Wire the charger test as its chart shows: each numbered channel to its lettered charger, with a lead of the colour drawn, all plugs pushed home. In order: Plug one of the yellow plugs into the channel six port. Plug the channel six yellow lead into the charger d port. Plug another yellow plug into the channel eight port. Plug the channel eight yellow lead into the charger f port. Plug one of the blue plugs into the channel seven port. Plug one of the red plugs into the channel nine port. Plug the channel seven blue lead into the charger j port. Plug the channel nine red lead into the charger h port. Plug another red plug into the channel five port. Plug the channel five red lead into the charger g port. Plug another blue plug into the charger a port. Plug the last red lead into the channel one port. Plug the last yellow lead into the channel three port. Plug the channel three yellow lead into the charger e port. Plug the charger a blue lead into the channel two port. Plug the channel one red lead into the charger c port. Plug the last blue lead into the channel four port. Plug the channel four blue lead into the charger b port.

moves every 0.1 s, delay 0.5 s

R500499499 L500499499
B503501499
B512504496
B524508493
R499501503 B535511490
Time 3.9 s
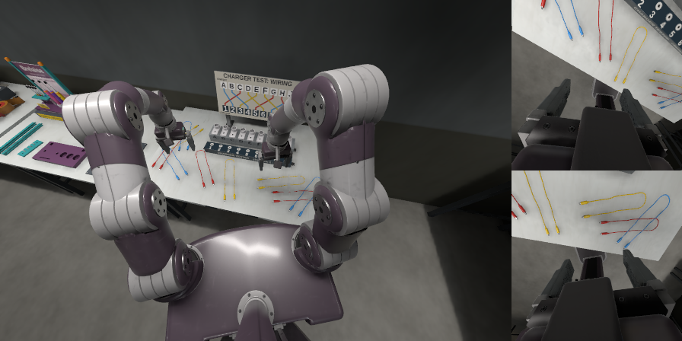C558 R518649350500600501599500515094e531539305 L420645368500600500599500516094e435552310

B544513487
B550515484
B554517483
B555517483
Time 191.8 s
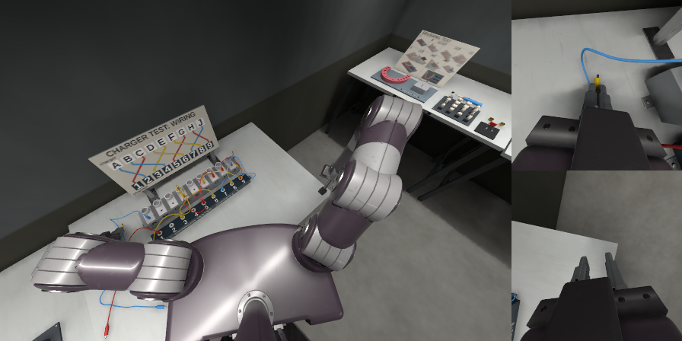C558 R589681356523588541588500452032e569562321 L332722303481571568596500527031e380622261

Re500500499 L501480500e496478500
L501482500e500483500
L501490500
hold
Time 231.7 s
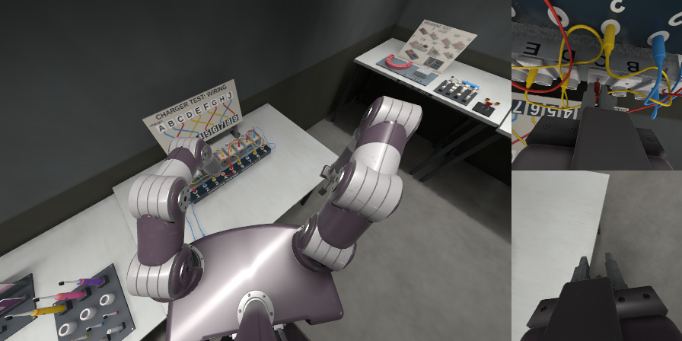C558 R589682356523588541588500452032e569563320 L428701386456571555422500437011e453597326

L499510496
hold
hold
L499504498
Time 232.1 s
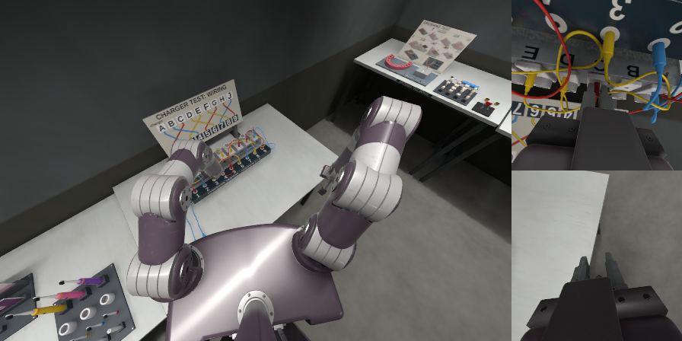C558 R588682356523588541588500452032e569563321 L428703386455569556422500437011e453599326

L500500499
L500499499
L500499499500500499517
hold
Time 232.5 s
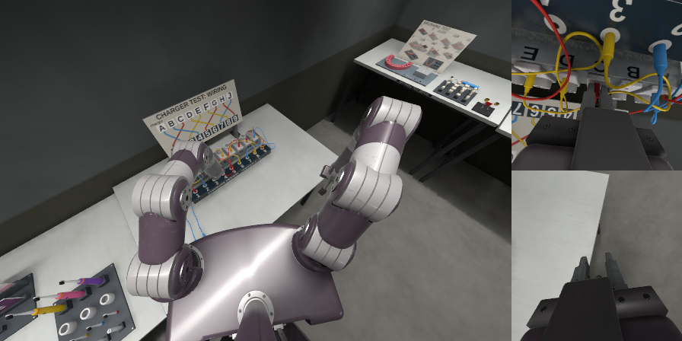C558 R588682356522588541588500452032e569563321 L428703387455569557422500437011e453600326

hold
hold
L500497498
L504487492498503501500
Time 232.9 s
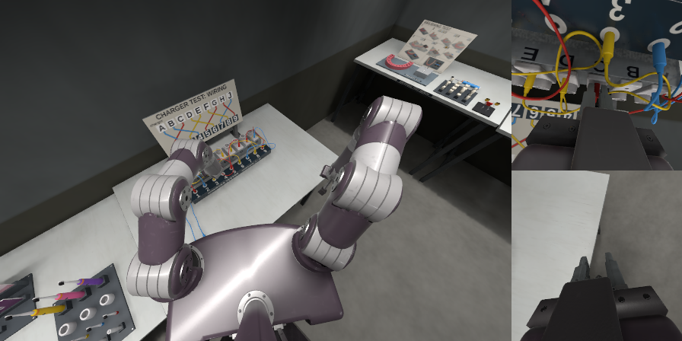C558 R589682356523588541588500452032e569563320 L428703386456571555422500437022e453599326

L509478486496508503500
L509480487492518508500
L506487489487526512504
L504492491485530513500
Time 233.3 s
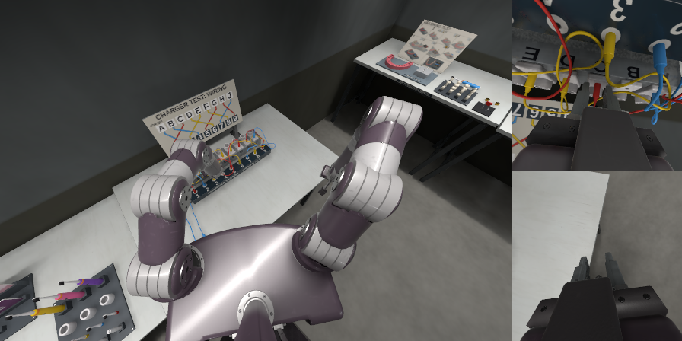C558 R589682356523588541588500452032e569563320 L428703386456571555422500437028e453598325

L503494492485532513500
L503494491486532513500
L503494490486532513500
L503495490486532512500
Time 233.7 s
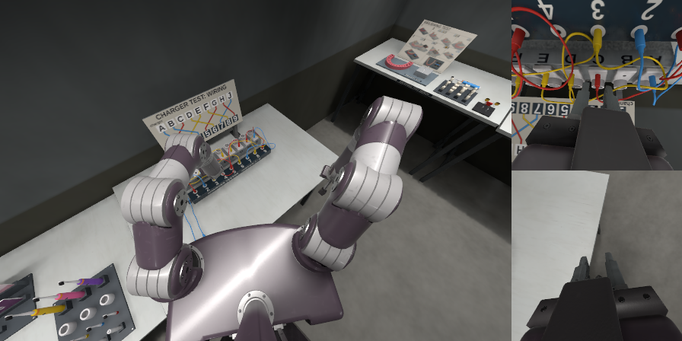C558 R588682356523588541588500452032e569563320 L432695381462573557410484460029e453588323

L502496490487532511500
L502496491488532511500
L502496491488532511500
L502496490487533510500
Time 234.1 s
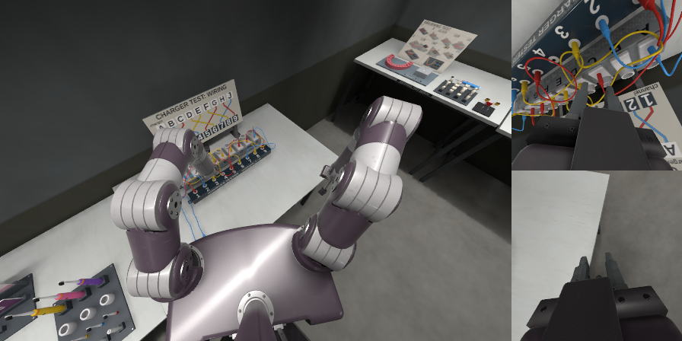C558 R589682356523588541588500452032e569563320 L434692377474579556409461513032e449582321

L502496490488533510500
L501497490488532510500
L501497491488532509500
L501498491489528507500
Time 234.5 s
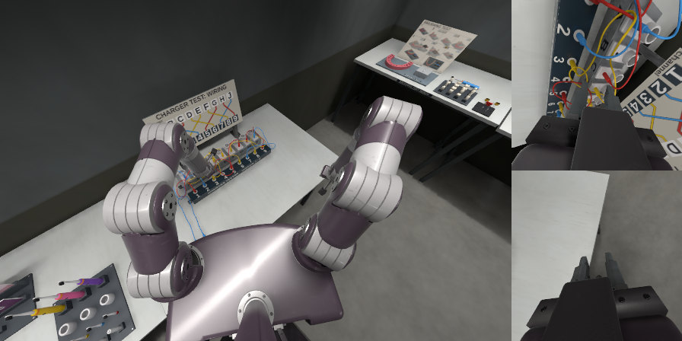C558 R589682356523588541588500452032e569563320 L435691373485586549436454562032e445576319

L500498493491523506500
L500498494493521506500
L500498495494518506500
L500499495495514505500
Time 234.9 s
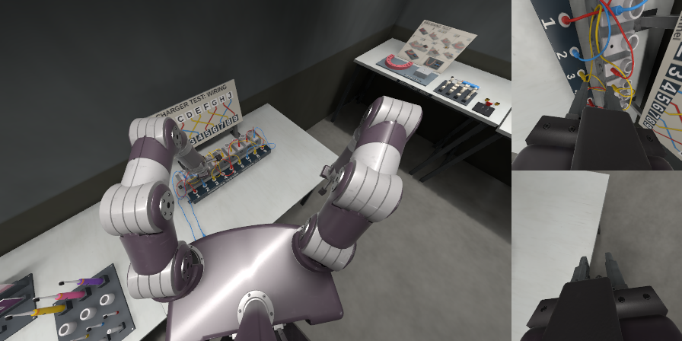C558 R589682356523588541588500452032e569563320 L436690369494593537483462591032e443573319

L499499496496509504500
L499499497498504503500
L500500498499501502500
hold
